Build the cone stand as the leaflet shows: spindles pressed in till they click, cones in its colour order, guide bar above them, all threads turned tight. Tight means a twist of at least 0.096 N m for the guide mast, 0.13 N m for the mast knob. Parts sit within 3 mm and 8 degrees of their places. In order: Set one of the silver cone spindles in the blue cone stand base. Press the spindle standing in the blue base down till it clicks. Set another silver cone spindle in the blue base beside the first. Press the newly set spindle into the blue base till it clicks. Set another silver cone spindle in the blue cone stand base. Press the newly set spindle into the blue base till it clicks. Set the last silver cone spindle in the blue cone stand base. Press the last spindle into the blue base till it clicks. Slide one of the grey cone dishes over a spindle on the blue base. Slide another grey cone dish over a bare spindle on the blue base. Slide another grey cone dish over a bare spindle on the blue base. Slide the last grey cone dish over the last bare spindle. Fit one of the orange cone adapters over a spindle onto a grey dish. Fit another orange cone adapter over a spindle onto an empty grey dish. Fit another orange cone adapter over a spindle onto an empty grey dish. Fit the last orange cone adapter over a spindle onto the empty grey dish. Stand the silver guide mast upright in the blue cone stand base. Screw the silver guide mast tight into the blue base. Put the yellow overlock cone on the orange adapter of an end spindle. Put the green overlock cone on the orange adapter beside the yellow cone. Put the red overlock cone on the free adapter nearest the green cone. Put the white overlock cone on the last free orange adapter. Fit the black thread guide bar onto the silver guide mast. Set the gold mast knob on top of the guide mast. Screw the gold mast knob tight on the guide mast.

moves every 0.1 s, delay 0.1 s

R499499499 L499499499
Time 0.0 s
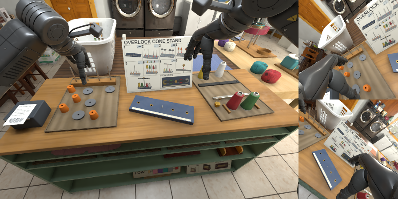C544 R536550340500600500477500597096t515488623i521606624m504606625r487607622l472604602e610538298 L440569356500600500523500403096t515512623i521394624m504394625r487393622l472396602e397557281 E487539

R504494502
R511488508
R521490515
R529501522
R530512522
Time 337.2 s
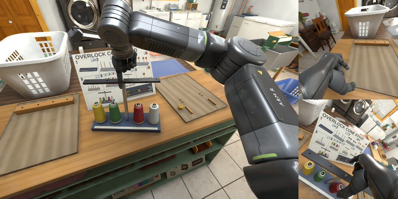C541 R476565356500600499493501600069t516490624i515604624m506543574r490541566l479539560e556535328 L369601292529588537579500438026t515481624i515425626m507457574r490459566l479461560e371555180 E478536

Ri500501500
hold
hold
hold
hold
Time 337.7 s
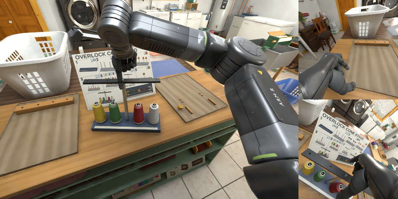C541 R476565356500600499493501600072t515488623i515606624m506543574r490541566l479539560e556535328 L369601292529588537579500438026t515481624i515425626m507457574r490459566l479461560e371555180 E478536

hold
hold
hold
R505487504500498500500t500507502i500498501e503491497
R510478511500495500500t500513502i500492502
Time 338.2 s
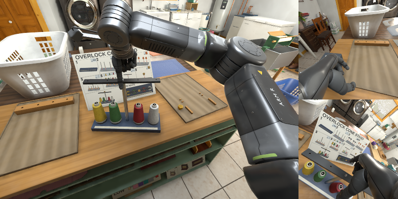C541 R476565356500600499493501600071t515488623i515605624m506543574r490541566l479539560e556533327 L369601292529588537579500438026t515481624i515425626m507457574r490459566l479461560e371555179 E478536

R520481523500492500500t500515501i500489502
R529494533500489500500t500511500i500488501
R535506537500487500500t500508499i500489499
R537513536500486501500t500510499i500491499
R538518532500485501500t500512500i500490500
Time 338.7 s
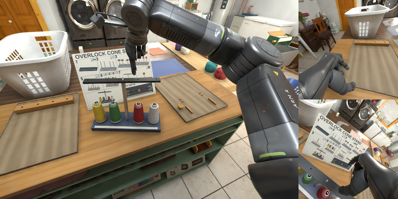C541 R489561371501600499475501597043t515507624i515587625m506543574r490541566l479539560e570537326 L369601292529588537579500438026t515481624i515425626m507457574r490459566l479461560e371555179 E478536

R540521527500484500500t500505500i500494500e536519493
R542524522501483500500t500503500i500495500e536519491
R543526519501483501500t500502500i500495500e537518488
R544528514500482501500t500498500i500499500e536520486
R545528509500482501500t500503500i500495500m500500499r500500499l500500499
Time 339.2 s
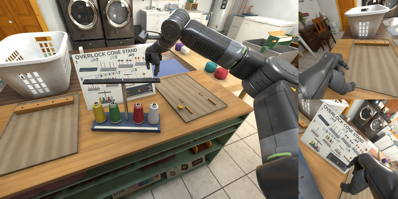C541 R509574384500600499448501585029t515516624i515578625m506543574r490541566l479539560e588547322 L369601292529588537579500438026t515481624i515425626m507457574r490459566l479461560e371555179 E478536

R545529504500483500500t500501500i500499500m500501500r500499500l500501500
R544529501500483500500t500503500i500497500
R543531498500483500500t500501500i500501500l500500501
R541532495500484500500
R540534493500486500500r500501500
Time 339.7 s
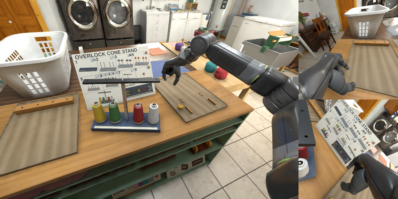C541 R532590385500600499424501565027t515518624i515576625m506544574r490540566l479539560e602556313 L369601292529588537579500438026t515481624i515425626m507457574r490459566l479461560e370555179 E478536

R538535492500487501500
R531538493500488501500m500499500
R522539494500490500500
R512535496e505506494
R504527499
